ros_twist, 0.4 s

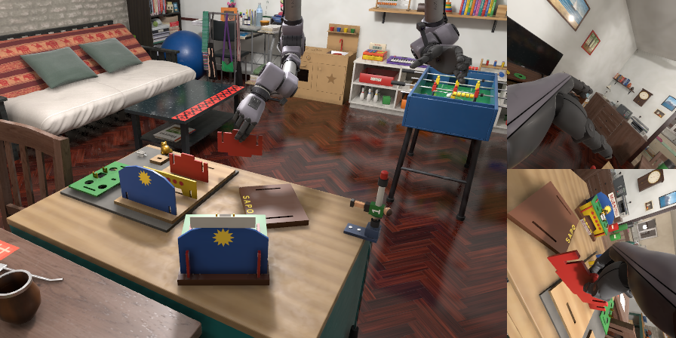R 338 -344 931, 1 -49 -87, 100 1 0, 1, tips 15 39 124, 21 55 125, 5 54 125, -12 42 56, -28 40 52. L 431 186 1213, 83 -52 -18, -55 -81 -21, 96, tips 15 12 123, 26 -105 124, 5 -106 125, -16 -106 122, -40 -102 103. Base. Camera 1535 -147 1443, -88 -11 -46, -14 99 2

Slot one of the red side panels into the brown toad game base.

right_twist: {linear: {x: 0.000, y: 0.000, z: 0.000}, angular: {x: 0.00, y: 0.00, z: 0.00}}
right_gripper: {position: 0.000}
right_thumb: {thumb_x: 0.000, thumb_y: 0.000, thumb_z: 0.000}
right_index: {index_x: 0.000, index_y: 0.000, index_z: 0.000}
right_middle: {middle_x: 0.000, middle_y: 0.000, middle_z: 0.000}
right_ring: {ring_x: 0.000, ring_y: 0.000, ring_z: 0.000}
right_little: {little_x: 0.000, little_y: 0.000, little_z: 0.000}
left_twist: {linear: {x: 0.000, y: 0.000, z: 0.000}, angular: {x: 0.00, y: 0.00, z: 0.00}}
left_gripper: {position: 0.096}
left_thumb: {thumb_x: 0.000, thumb_y: 0.000, thumb_z: 0.000}
left_index: {index_x: 0.000, index_y: 0.000, index_z: 0.000}
left_middle: {middle_x: 0.000, middle_y: 0.000, middle_z: 0.000}
left_ring: {ring_x: 0.000, ring_y: 0.000, ring_z: 0.000}
left_little: {little_x: 0.000, little_y: 0.000, little_z: 0.000}
cmd_vel: {linear: {x: -0.103, y: -0.058}, angular: {z: 0.586}}
